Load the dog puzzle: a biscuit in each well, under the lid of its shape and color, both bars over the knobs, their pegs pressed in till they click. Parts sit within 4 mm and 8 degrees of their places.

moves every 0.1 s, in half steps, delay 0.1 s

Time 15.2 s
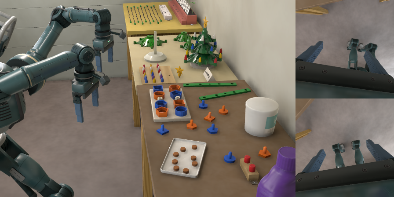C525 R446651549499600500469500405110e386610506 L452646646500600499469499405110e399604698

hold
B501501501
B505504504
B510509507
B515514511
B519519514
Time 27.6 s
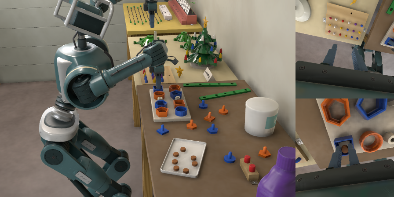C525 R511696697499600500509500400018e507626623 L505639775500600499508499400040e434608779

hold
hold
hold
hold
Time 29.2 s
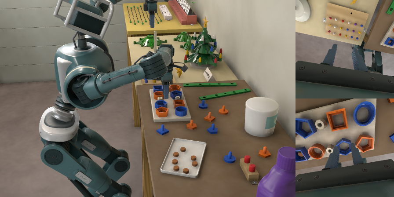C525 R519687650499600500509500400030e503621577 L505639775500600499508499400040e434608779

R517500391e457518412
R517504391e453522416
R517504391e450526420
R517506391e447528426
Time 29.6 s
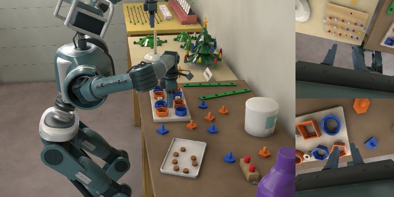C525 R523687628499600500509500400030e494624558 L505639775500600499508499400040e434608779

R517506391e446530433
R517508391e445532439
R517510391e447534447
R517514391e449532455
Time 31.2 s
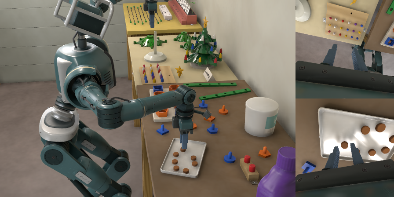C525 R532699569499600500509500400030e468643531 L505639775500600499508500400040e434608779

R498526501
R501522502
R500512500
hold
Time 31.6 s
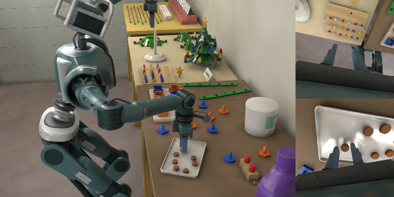C525 R532704570499600500509500400030e468644531 L505639775500600500508500400040e434608779

hold
R500500500499500498497
hold
R500500500500500500496
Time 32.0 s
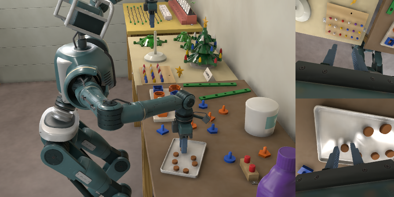C525 R532704569500600500509500400027e468644531 L505639775500600500508500400040e434608779

hold
R500500500500500500497
hold
R500500500500500500497
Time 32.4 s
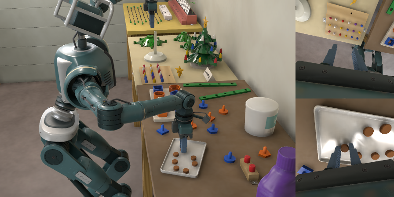C525 R532704569500600500509500400023e468644531 L505639775500600500508500400040e434608779

hold
hold
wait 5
R501482511
R501466527500500500497e511480508
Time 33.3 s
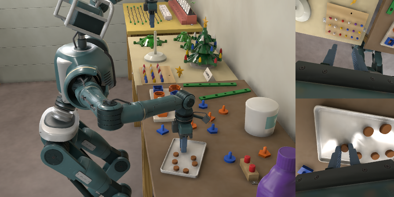C525 R532704569500600500509500400020e468644531 L505639775500600500508500400040e434608779

R501458556500500500496e527470517
R501464583500500500509e541466526
R501470599500500500497
R501474604500500500496
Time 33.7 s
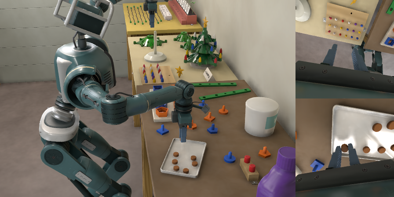C525 R532697580500600499509499400019e473639534 L505638775500600500508500400040e434608779

R500476606501500502509
R501480608e559464555
R500482606500500500497
R502484606500500500509
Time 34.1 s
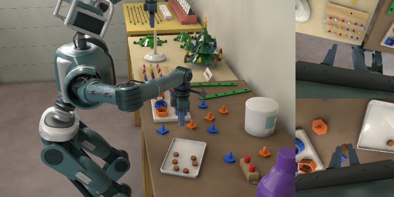C525 R532692602499600499509499400019e485632544 L505639775500600500508500400040e434608779

R503486607
R503488607e551474575
R501488608e545472580
R503490607502500499500
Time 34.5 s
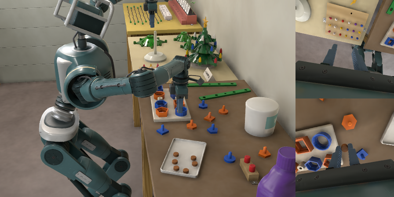C525 R532689624499600499509499400019e496626559 L505639775500600500508500400040e434608779

R503492607
R503492607
R501494608
R501496608e524492596
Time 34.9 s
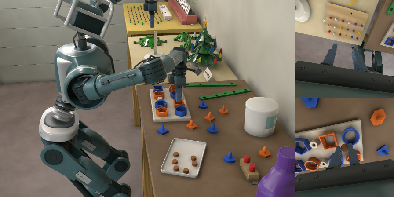C525 R532687646499600499509499400019e505623577 L505639775500600500508500400040e434608779

R500498606e519496599
R502500606e512502600
R503504607e509510602
R503506607
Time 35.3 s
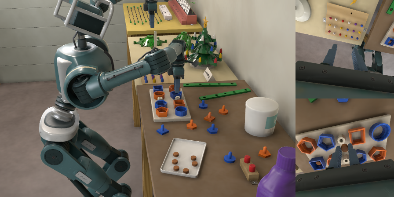C525 R532687669499600499509499400019e509623598 L505639775500600500508500400040e434608779

R502510606
R502516601
R502522580
R502528555
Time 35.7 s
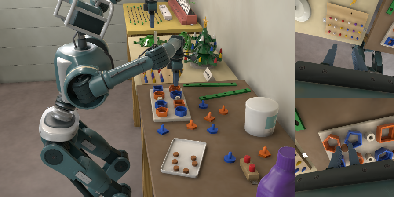C525 R532689691499600499508499400019e508627620 L505639775500600500508500400040e434608779

R502532526
R503534510
R501524502
hold
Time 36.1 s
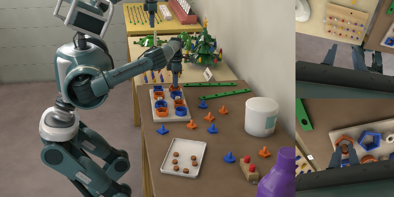C525 R532695698499600499509499400019e507632628 L505639775500600500508500400040e434608779

hold
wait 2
R499498498
R497496499
R497496499
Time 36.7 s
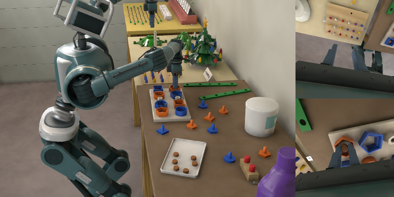C525 R532696698499600499509499400019e508633628 L505639775500600499508500400040e434608779

R498498501500500500510
R500500500500500500507
hold
hold
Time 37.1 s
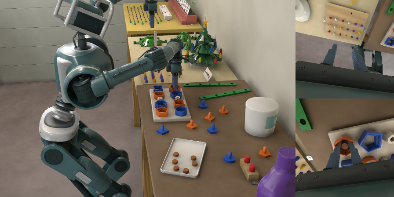C525 R532696698499600499508500400026e508632628 L505639775500600499508499400040e434608779

hold
hold
R500486482
R497472461500502500504
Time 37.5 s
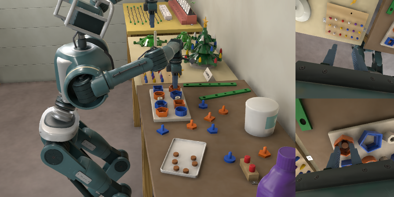C525 R532696698499600499509500400026e508632628 L505639775500600499508500400040e434608779

R496468432e507464428
R493474411500504500500e506462409
R495480396500504500500e504468396
R493484393500504500500e498476394
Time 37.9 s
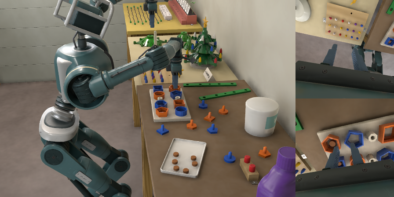C525 R531691686500600500507500400030e509626614 L505639775500600499508499400040e434608779

R493490393498504501500e492484396
R493492393499504503500e487488398
R494494392499504503500
R494494392498504501500
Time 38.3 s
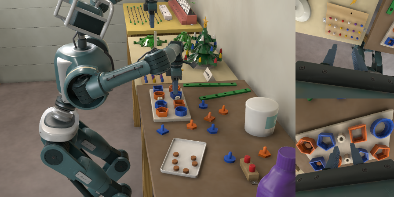C525 R530688663499600500504500400030e508622592 L505639775500600499508499400040e434608779

R493498393498504501500
R493498393500504500500
R493500393500504500500e456504408
R493500393498504501500
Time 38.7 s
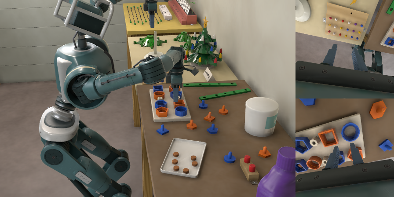C525 R529687641499600500501500400030e502623571 L505639775500600499508499400040e434608779

R493502393498504501500
R493504393498504501500
R493504393500504500500
R493506393500504500500e438526431
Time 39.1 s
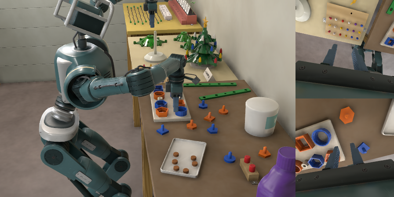C525 R528687619499600500498500400030e491626553 L505639775500600499508499400040e434608779

R493508393498504501500e434524436
R494508395498504501500
R493510393498504501500
R493514393500504500500
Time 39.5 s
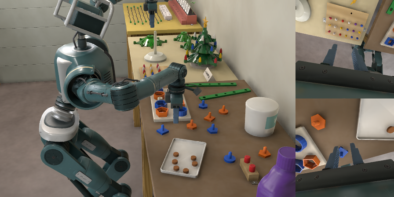C525 R527689597499600500496500400030e478632539 L505639775500600499508499400040e434608779

R494516395499504498500
R495518396497504499500
R495522401498504501500
R495528414
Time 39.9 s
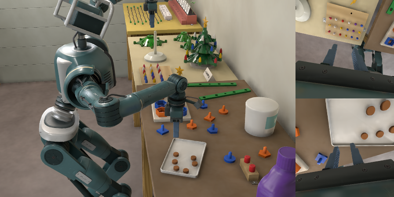C525 R525692575499600500493500400030e465642530 L505639775500600499508499400040e434608779

R496532441498502501500
R496532468
R501520488
R501508497
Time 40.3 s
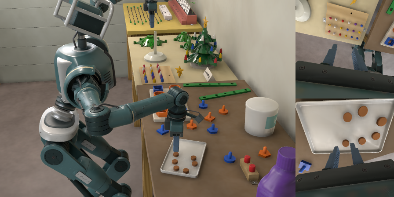C525 R525698561499600500491499400030e458647527 L505639775500600499508499400040e434608779

hold
hold
R500512500501502497500
R500524500
R500528500
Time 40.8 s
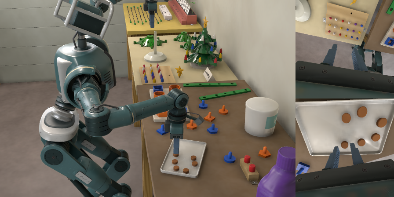C525 R525700561500600500491499400030e458647527 L505639775500600499508499400040e434608779

R501522502
hold
R500504500
hold
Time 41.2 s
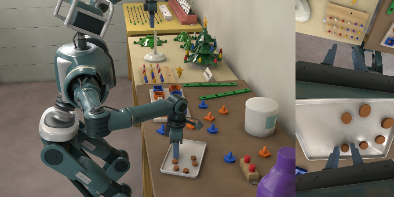C525 R525704561500600500490500400030e458648527 L505639775500600500508500400040e434608779

R500500500500500500497
R500500500500500500496
hold
R500500500500500500497
hold
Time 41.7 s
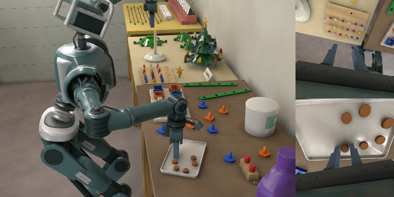C525 R525704561500600500490500400026e457648527 L505639775500600500508500400040e434608779

R500500500500500500497
hold
hold
hold
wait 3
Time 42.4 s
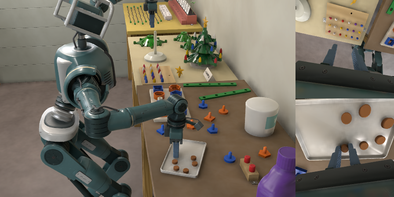C525 R525704561500600500490500400020e457648527 L505639775500600500508500400040e434608779

R498482510
R498464526
R496456556e520474508
R492462586e538464516
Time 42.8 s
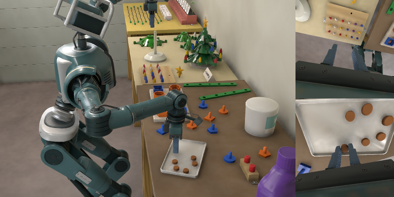C525 R524700565500600500490500400020e458648527 L505639775500600500508500400040e434608779

R491466602e548458522
R488472606
R488476606
R488480606
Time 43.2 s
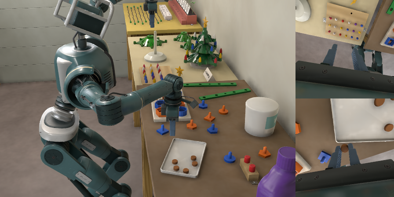C525 R522693585500600499490499400020e467640531 L505639775500600500508500400040e434608779

R489482608e565456549
R489484608e564452556
R489486608e563454564
R489486608e562460569
